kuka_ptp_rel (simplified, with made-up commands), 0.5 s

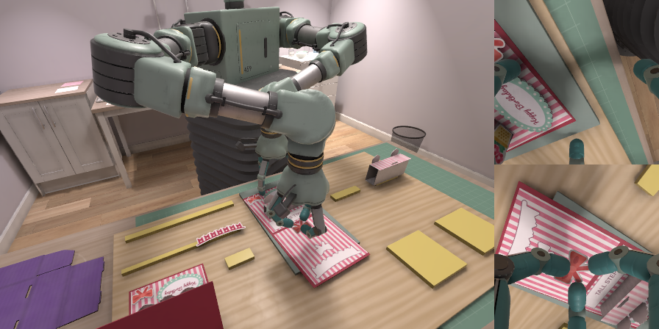R joints 94 54 -111 99 -115 86 41, 490 -334 75, -1 0 -100, -93 36 0, 22, tips 0 -16 133, 18 10 132, -18 11 133. L joints 88 -20 -111 91 -115 84 -114, 306 -178 33, -1 4 -100, -94 35 2, 119, tips 0 68 147, 58 -34 147, -59 -34 147. Torso joints 386. Base. Camera 667 -661 459, -59 61 -53, 74 67 -6

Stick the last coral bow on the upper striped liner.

R: PTP_REL {A1 -2.56, A2 -5.59, A3 -0.22, A4 -7.63, A5 2.22, A6 -2.96, A7 -1.31}
R: GRIP(19.4)
R: SET_middle({middle_x -0.8, middle_y -1.0, middle_z -0.2})
L: PTP_REL {A1 0.21, A2 -0.10, A3 0.16, A4 0.13, A5 0.06, A6 0.17, A7 0.12}
L: GRIP(122.4)
L: SET_index({index_x 0.9, index_y -0.2, index_z -1.2})
SET_torso({t1 -1.6})
